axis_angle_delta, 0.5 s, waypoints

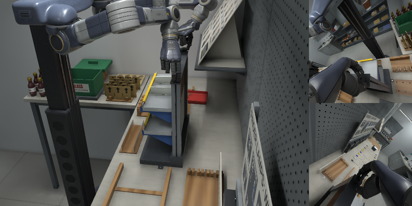R 481 -154 413, 0 0 -100, 19 -98 0, 21, tips 15 29 124, 24 66 125, 6 63 124, -10 40 64, -21 39 58. L 481 166 413, 0 0 -100, 86 51 0, 24, tips 15 -26 124, 23 -65 124, 6 -64 124, -10 -40 65, -22 -39 59. Base. Camera 617 -1228 912, -18 85 -50, 98 18 -4

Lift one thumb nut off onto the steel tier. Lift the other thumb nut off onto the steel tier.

right position: 0.1 0.0 -0.1; rotation: -0.01 0.01 1.00 27.2; gripper: 0.5; thumb: 0.1 1.3 -0.3; index: 0.0 -0.8 -0.2; middle: 0.0 -0.6 -0.2; ring: 0.0 0.0 -0.6; little: 0.1 0.1 -0.5
left position: 0.0 0.0 -0.1; rotation: 0.00 -0.01 1.00 27.1; gripper: 0.5; thumb: 0.2 -2.6 -0.8; index: -0.1 1.0 -0.3; middle: -0.1 1.0 -0.4; ring: 0.0 0.0 -0.5; little: 0.1 -0.1 -0.4
base: 0.0 0.0 0.0
